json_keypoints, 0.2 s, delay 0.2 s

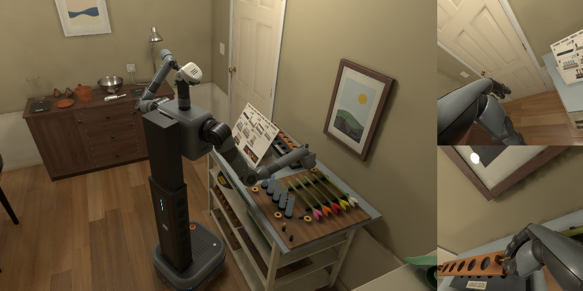R 619 -436 125, 39 84 -38, 82 -51 -26, 4, tips 17 37 123, 24 55 123, 6 59 124, -14 43 56. L 417 442 426, 0 0 -100, -100 0 0, 96, tips 17 13 122, 29 -106 123, 6 -107 125, -18 -107 121. Base. Camera -825 -1040 1186, 61 56 -56, 68 -74 0
{"right": {"points": [571.9, -536.2, 170.9, 609.0, -429.8, 128.0, 628.7, -441.9, 121.6], "thumb": [16.9, 36.6, 122.6], "index": [24.3, 55.2, 123.5], "middle": [5.6, 59.1, 123.6], "ring": [-13.6, 42.8, 56.4]}, "left": {"points": [416.9, 442.3, 545.8, 358.9, 442.3, 425.8, 474.9, 442.3, 425.8], "thumb": [16.8, 12.6, 122.0], "index": [29.1, -106.0, 123.5], "middle": [5.6, -106.9, 124.6], "ring": [-18.0, -107.0, 121.0]}, "base": [0.0, 0.0, 0.000]}

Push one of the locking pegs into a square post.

{"right": {"points": [577.5, -526.7, 170.0, 616.2, -421.3, 126.5, 632.6, -431.4, 121.2], "thumb": [18.7, 52.0, 116.9], "index": [24.3, 49.3, 121.6], "middle": [5.6, 49.8, 119.4], "ring": [-13.4, 42.5, 56.1]}, "left": {"points": [417.2, 442.5, 545.6, 359.2, 442.5, 425.6, 475.2, 442.5, 425.6]}}
